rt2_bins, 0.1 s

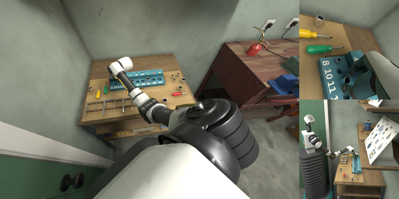R 621 -269 63, 0 -2 -100, 98 19 0, 5, tips 15 32 125, 16 59 126, 7 45 63, -10 43 56, -22 42 51. Base. Head -43 55. Camera 45 -53 658, 42 -38 -82, -68 -74 0

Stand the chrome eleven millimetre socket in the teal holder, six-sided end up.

0 128 128 127 128 128 128 255 128 128 128 128 128 128 128 128 128 128 128 128 128 128 128 128 128 128 128 128
